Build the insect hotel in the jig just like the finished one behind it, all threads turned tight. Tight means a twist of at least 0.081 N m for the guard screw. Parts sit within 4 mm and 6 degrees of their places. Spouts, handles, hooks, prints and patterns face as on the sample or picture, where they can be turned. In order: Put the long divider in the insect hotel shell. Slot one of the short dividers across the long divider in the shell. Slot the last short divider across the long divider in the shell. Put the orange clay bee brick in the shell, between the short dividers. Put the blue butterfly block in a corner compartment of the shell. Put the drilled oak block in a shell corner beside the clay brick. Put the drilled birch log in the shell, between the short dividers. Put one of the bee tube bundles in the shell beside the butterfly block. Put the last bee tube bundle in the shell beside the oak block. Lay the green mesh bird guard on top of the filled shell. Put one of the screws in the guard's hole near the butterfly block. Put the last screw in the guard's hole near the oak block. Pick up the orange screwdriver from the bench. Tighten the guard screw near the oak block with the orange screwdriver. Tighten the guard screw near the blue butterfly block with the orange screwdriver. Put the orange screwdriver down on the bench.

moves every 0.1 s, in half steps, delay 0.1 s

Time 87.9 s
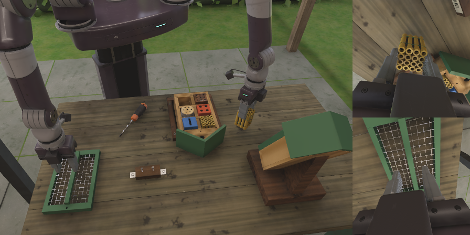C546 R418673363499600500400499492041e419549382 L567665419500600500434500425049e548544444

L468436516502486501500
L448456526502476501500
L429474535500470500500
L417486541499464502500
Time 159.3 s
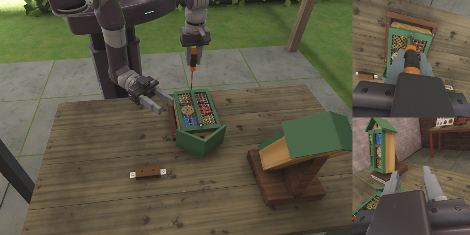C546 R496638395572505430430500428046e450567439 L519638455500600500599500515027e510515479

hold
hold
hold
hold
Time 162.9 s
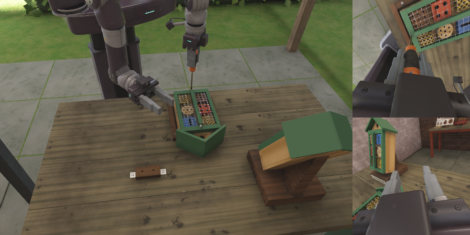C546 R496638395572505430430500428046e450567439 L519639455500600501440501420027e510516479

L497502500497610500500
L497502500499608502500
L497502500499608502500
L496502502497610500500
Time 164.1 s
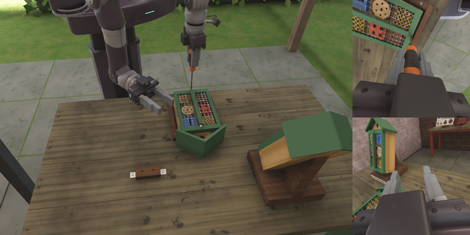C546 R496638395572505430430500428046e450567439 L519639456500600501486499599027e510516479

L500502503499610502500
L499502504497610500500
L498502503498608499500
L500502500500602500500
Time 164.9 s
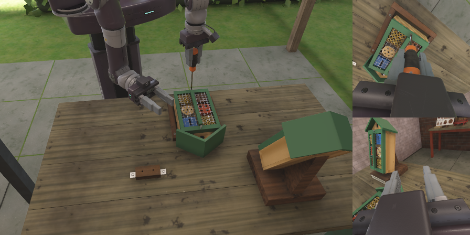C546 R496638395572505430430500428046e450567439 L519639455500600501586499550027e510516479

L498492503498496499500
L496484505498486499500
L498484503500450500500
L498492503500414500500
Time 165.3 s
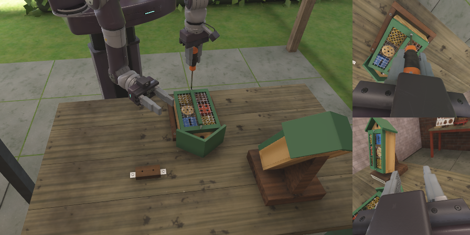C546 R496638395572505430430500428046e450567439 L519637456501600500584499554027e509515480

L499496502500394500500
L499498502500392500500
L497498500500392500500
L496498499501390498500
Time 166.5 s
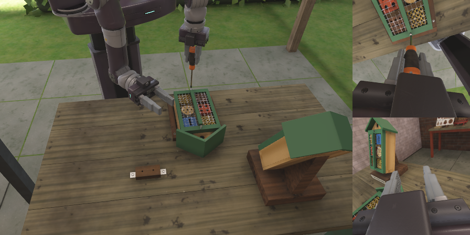C546 R496638395572505430430500428046e450567439 L519637455500600501402500518027e509514480

L500498500500390500500
L500498500500392500500
L502498501500390500500
L502498501500390500500
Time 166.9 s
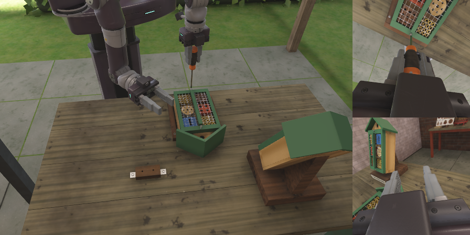C546 R496638395572505430430500428046e450567439 L519637455500600500419500442027e509514480

L502498501500390500500
L500498500501390498500
L498498503500390497500
L499498504498390499500
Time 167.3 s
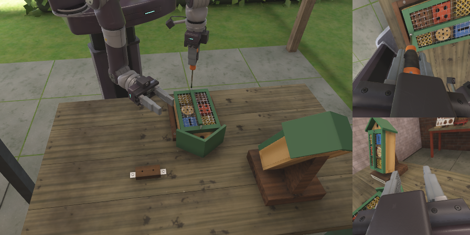C546 R496638395572505430430500428046e450567439 L519637455500600501485501401027e509514480

L500498503500390500500
L500500503500398500500
L500510503500434500500
L500518503500482500500
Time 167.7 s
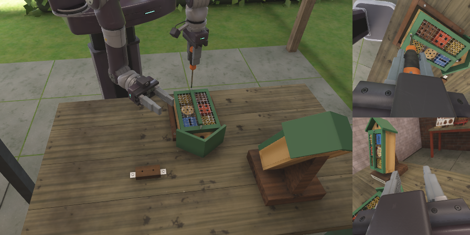C546 R496638395572505430430500428046e450567439 L520637455500600500556500417027e510515480

L500512500500540500500
L497502500498586499500
L496502499498608499500
L497502498500612500500
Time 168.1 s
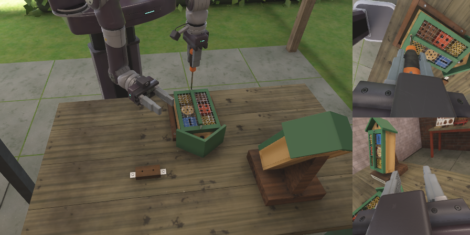C546 R496638395572505430430500428046e450567439 L519639455500600500524500403027e510516479

L498502499499614502500
L497502500499614502500
L496502502497612500500
L497502500499612502500
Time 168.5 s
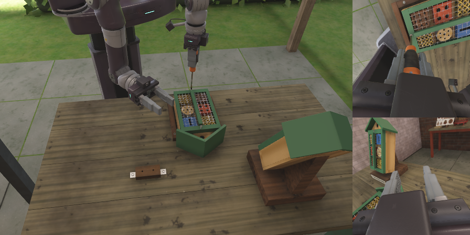C546 R496638395572505430430500428046e450567439 L519639455500600501446501416027e510516479

L497502500499612502500
L496502499500614500500
L493502502498614499500
L496502502499612502500
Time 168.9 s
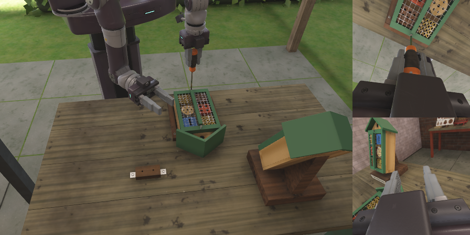C546 R496638395572505430430500428046e450567439 L519639455501600501402501480027e509516478

L499502502500612503500
L499502502500614503500
L498502503499614502500
L499502504499614502500
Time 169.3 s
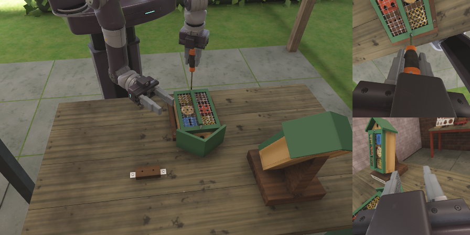C546 R496638395572505430430500428046e450567439 L519639455500600501412500548027e510516478

L500502503499612502500
L499502502500612500500
L498502503498612499500
L498502503498614499500
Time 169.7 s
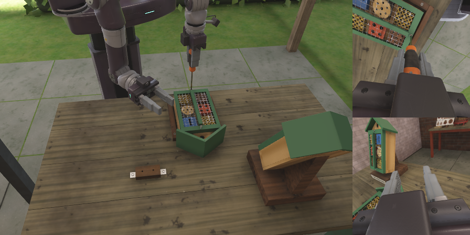C546 R496638395572505430430500428046e450567439 L519639456500600501483499599027e510516479

L500502503499614502500
L502502504499614502500
L503502502499614502500
L500502500500606500500
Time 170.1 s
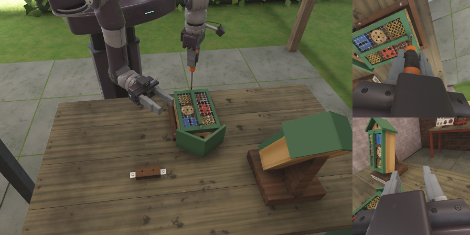C546 R496638395572505430430500428046e450567439 L519639456500600500560500580027e511516479

L497502500500568497500
L499502502498528499500
hold
hold
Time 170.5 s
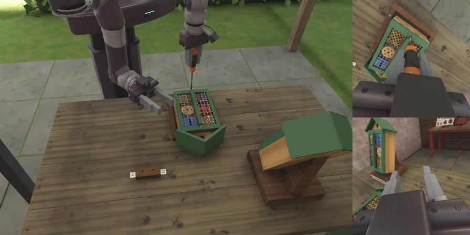C546 R496638395572505430430500428046e450567439 L519639456500600500587500550027e510516479

L498492503498496499500
L496484502500486497500
L497484500501452498500
L496492502500414500500
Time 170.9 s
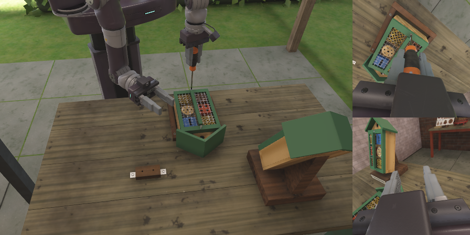C546 R496638395572505430430500428046e450567439 L519637456501600500582499557027e510514480

L497496500500394500500
L499498502500390500500
L499498502500390500500
L496498499501390498500
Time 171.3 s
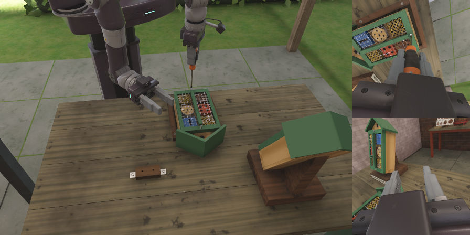C546 R496638395572505430430500428046e450567439 L519637456500600500520500598027e510514480

L496498499501392498500
L499498502500392500500
L499498502500390500500
L499498502500390500500
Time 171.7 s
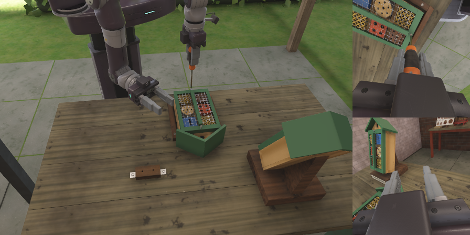C546 R496638395572505430430500428046e450567439 L519637456500600500445500583027e509514480

L497500498501388498500
L497498498501390498500
L500498500500390500500
L499498502498390499500
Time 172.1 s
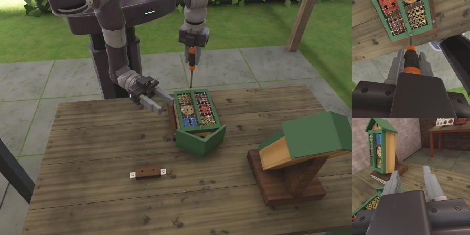C546 R496638395572505430430500428046e450567439 L518637455500600501402500518027e509514480

L499498504498390499500
L502498501500390500500
L502498501500390500500
L502498501500390500500
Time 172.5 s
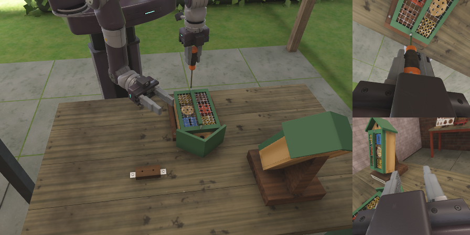C546 R496638395572505430430500428046e450567439 L519637455500600500419500442027e510514480

L502498501500390500500
L502498501500390500500
L499498502501390498500
L499498502501392498500
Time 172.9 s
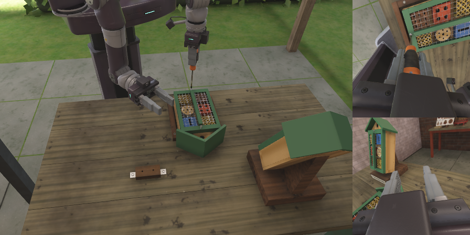C546 R496638395572505430430500428046e450567439 L520637455500600500485500401027e510514480

L499498504498390499500
L499500504498396499500
L500508503500434500500
L499516502500482500500
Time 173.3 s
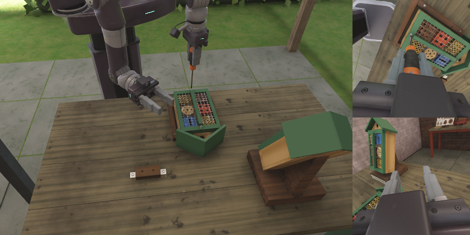C546 R496638395572505430430500428046e450567439 L520637455500600500556500417027e510515479

L500514500500540500500
L498504499500586500500
L496502499498606499500
L497502500497612500500
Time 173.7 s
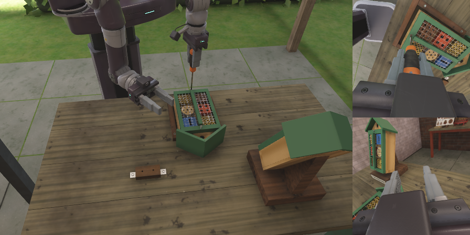C546 R496638395572505430430500428046e450567439 L519639455500600501524501403027e510516478

L498502499499612502500
L497502500499612502500
L496502499500614500500
L496502499500612500500
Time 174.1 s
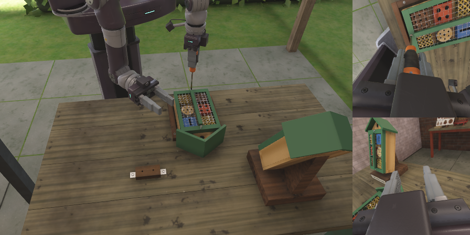C546 R496638395572505430430500428046e450567439 L519639455500600500447500415027e510516478

L497502500499612502500
L496502502499614502500
L496502502499612502500
L498502503499614502500
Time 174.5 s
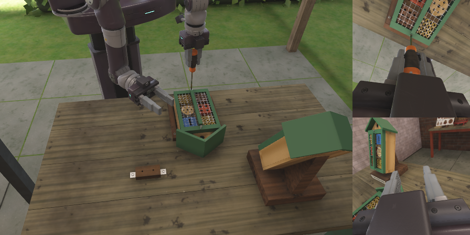C546 R496638395572505430430500428046e450567439 L519639455501600501402501480027e510516478

L498502503499614502500
L496502502500612500500
L496502502500612500500
L499502504499612502500
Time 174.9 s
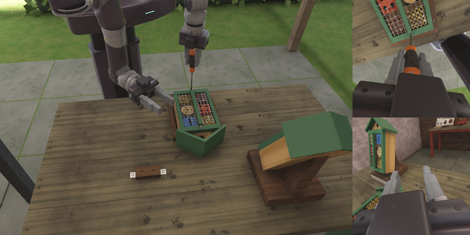C546 R496638395572505430430500428046e450567439 L519639455501600501418500557027e510516478

L499502504499612502500
L499502504499612502500
L499502502500614500500
L500502503500614500500
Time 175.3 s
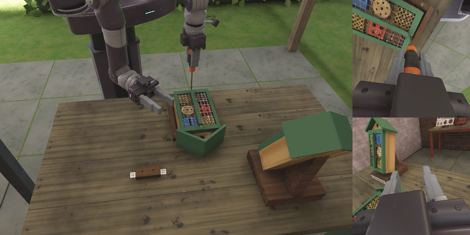C546 R496638395572505430430500428046e450567439 L519639456500600500484500599027e510516478

L499502502500612500500
L501502506497612500500
L502502501499612502500
L500502500500606500500
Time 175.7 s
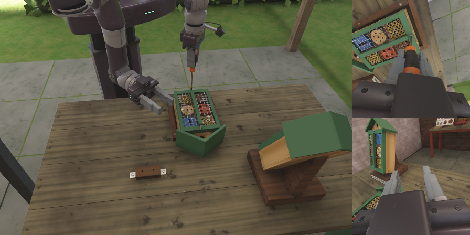C546 R496638395572505430430500428046e450567439 L519639456500600500560500580027e511516478

L499502502498568499500
L499502502498528499500
hold
hold
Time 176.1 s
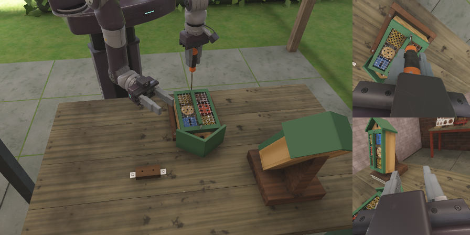C546 R496638395572505430430500428046e450567439 L519640456500600501587499550027e510516478

L499492504497496500500
L498482503498486499500
L499484502500450500500
L496492502500414500500
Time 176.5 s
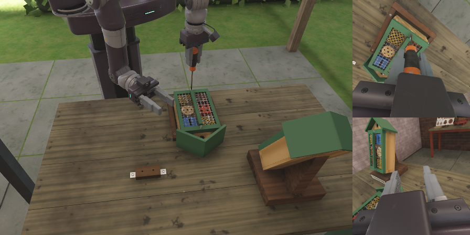C546 R496638395572505430430500428046e450567439 L519638456500600500582500557027e510514480

L496496502500394500500
L496498499501390498500
L496498499501390498500
L500498500500392500500
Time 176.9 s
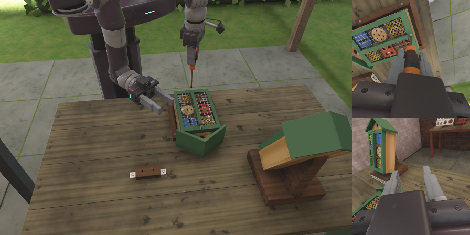C546 R496638395572505430430500428046e450567439 L519637456500600501520499598027e509514480

L500498500500392500500
L499498502500390500500
L497498498501390498500
L497498498501390498500
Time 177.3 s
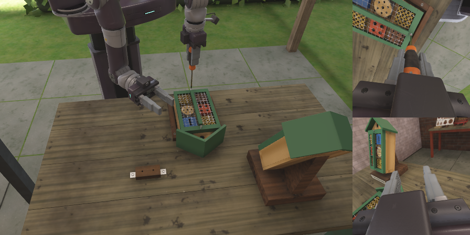C546 R496638395572505430430500428046e450567439 L519637456500600500444500583027e509514480

L497498500498390499500
L499498502498390499500
L500498500500390500500
L500498500500390500500
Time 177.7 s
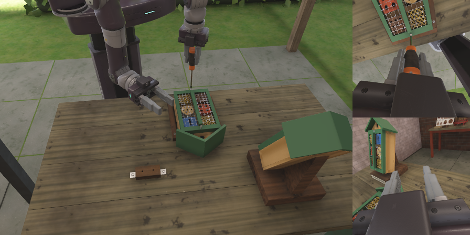C546 R496638395572505430430500428046e450567439 L519637455500600500402500518027e509514479

L502498501500390500500
L502498501500390500500
L502498501500390500500
L500498503500392500500
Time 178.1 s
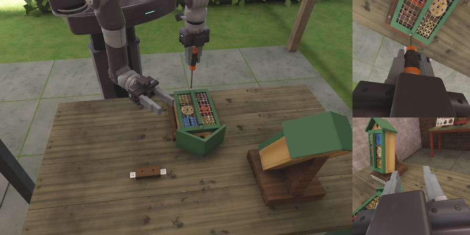C546 R496638395572505430430500428046e450567439 L519637455500600500414500450027e510515480

L500498500501390498500
L500498500501388498500
L499498504498390499500
L499498504498390499500
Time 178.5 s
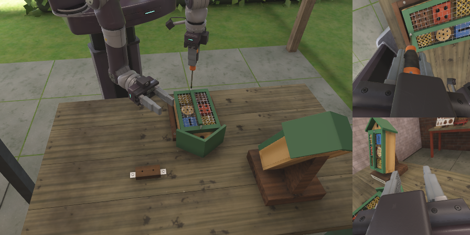C546 R496638395572505430430500428046e450567439 L519637455500600501485501401027e510515480

L502498504500390500500
L500500503500398500500
L500510503500434500500
L497518500501480498500
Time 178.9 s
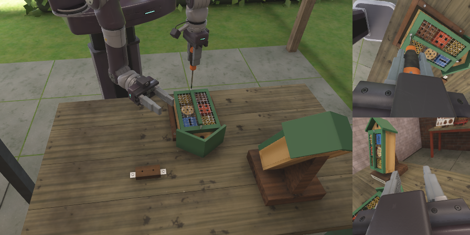C546 R496638395572505430430500428046e450567439 L520638455500600500556500417027e510515479

L498512503498538499500
L496504499498580499500
L497502498500598500500
L500502500499604502500
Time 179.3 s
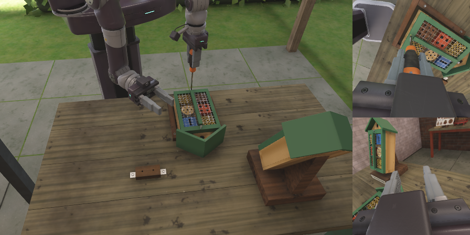C546 R496638395572505430430500428046e450567439 L519640455501600501527500404027e510516478

L497502500499606502500
L496502499500604500500
L496502499500604500500
L497502500499604502500
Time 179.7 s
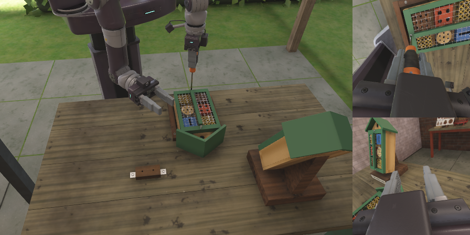C546 R496638395572505430430500428046e450567439 L519640455501600501454501411027e510516478

L496502502499606502500
L496502502499606502500
L498502503499606502500
L498502503499606502500
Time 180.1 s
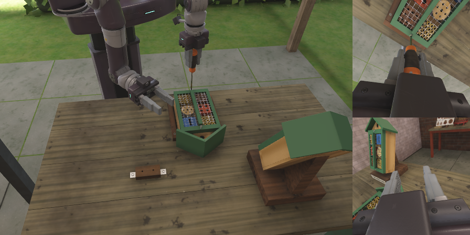C546 R496638395572505430430500428046e450567439 L519640455500600500406500466027e510516478

L496502502500604500500
L496502502500604500500
L496502502500606500500
L498502503499604502500
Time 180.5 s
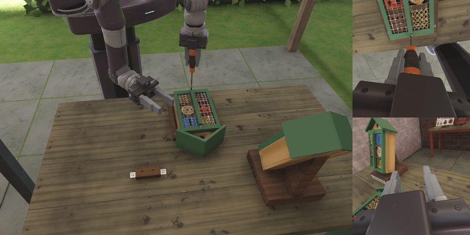C546 R496638395572505430430500428046e450567439 L519640455500600501408500539027e510516478

L499502504499606502500
L499502504499598502500
L499502502500564500500
hold
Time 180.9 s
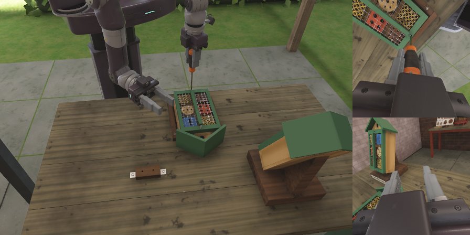C546 R496638395572505430430500428046e450567439 L519640456500600500455500589027e510516478

hold
L498502503498502499500
hold
hold
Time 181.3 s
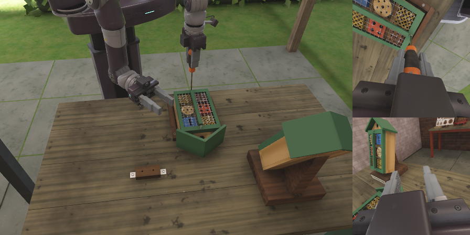C546 R496638395572505430430500428046e450567439 L519640456501600500460500591027e510516478

L499502502500546500500
L498502503500592500500
L502502504499612502500
L502502504499606502500
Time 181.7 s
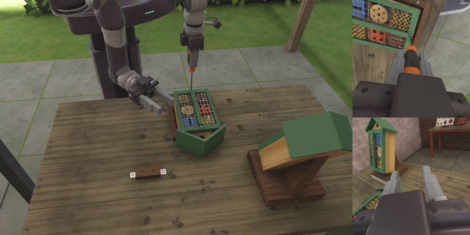C546 R496638395572505430430500428046e450567439 L519640456501600500500500600027e510516478

L500502503500570500500
hold
hold
hold
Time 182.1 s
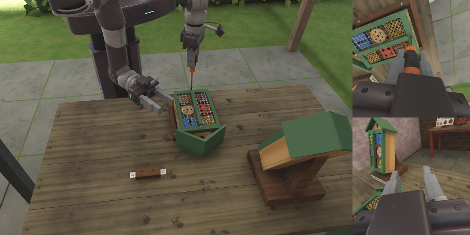C546 R496638395572505430430500428046e450567439 L519640456500600500539500592027e510516478

L502502501500548500500
L502502501500586500500
L500502500500568500500
L499502502498528499500
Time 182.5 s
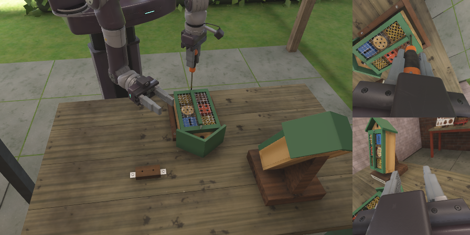C546 R496638395572505430430500428046e450567439 L519640456500600501569500572027e510516478

hold
hold
hold
L499492502500498500500
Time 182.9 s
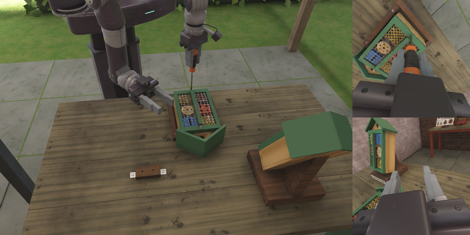C546 R496638395572505430430500428046e450567439 L519640456500600500573500568027e510516478

L499482502500488500500
L499482502500450500500
L498492503500414500500
L498498503500396500500
